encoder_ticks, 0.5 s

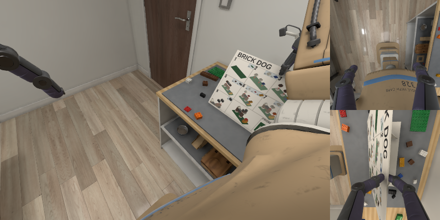R joints 143 38 86 71 70 46 -120, 166 -712 282, 0 -1 -100, 0 -100 1, 0, tips 0 -8 145, 0 6 146. L joints 170 -6 -124 85 -50 82 -83, 279 51 468, 0 0 -100, 0 -100 0, 126, tips 0 75 146, 0 -74 147. Torso joints 513. Base. Head -38 48. Camera 81 -53 580, 53 -41 -74, -62 -79 0
3676,2485,3029,2861,2842,2573,682,0,0,-8,145,0,6,146,3980,1985,641,3010,1484,2977,1103,126,0,75,146,0,-74,147,513,0,0,2048,1616,2593

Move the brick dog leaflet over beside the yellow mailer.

3662,2311,2987,3109,2826,2547,587,0,0,7,137,0,-15,134,3980,1984,642,3009,1484,2978,1104,126,0,75,146,0,-74,147,512,0,0,2048,1616,2593
